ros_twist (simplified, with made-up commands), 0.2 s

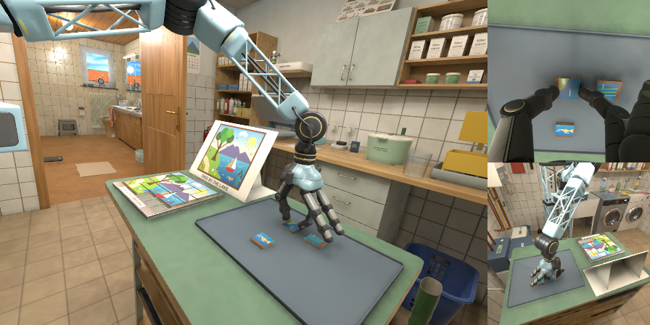R 647 -492 41, -1 1 -100, -31 -95 0, 33, tips 0 -29 176, 30 125 157, 0 27 178, -30 125 157. Base. Camera 29 -651 363, 84 48 -26, 51 -86 8

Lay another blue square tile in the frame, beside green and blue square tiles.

twist: {linear: {x: -0.002, y: -0.002, z: -0.028}, angular: {x: 0.00, y: 0.00, z: 0.02}}
gripper: {position: 0.033}
thumb: {thumb_x: 0.000, thumb_y: 0.000, thumb_z: 0.000}
index: {index_x: 0.000, index_y: 0.000, index_z: 0.000}
middle: {middle_x: 0.000, middle_y: 0.000, middle_z: 0.000}
ring: {ring_x: 0.000, ring_y: 0.000, ring_z: 0.000}
cmd_vel: {linear: {x: 0.000, y: 0.000}, angular: {z: 0.00}}
